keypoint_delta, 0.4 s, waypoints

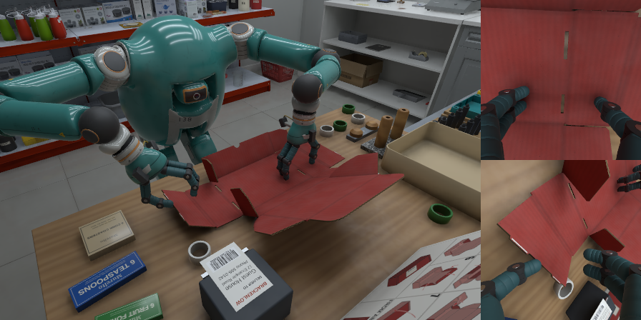R -143 464 511, 56 83 2, 83 -56 6, 55, tips 0 -34 136, 12 37 138, -12 37 138. L 160 517 698, 0 100 -2, 82 1 58, 93, tips 0 56 145, 12 -52 146, -12 -57 147. Base. Camera 1335, -1 58 82, 100 2 0

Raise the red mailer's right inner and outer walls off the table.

R517475510498501500505495500t500499501i500500500m500500500 L501513501496499498503500503t500499501i500498501m500500500 B500500500
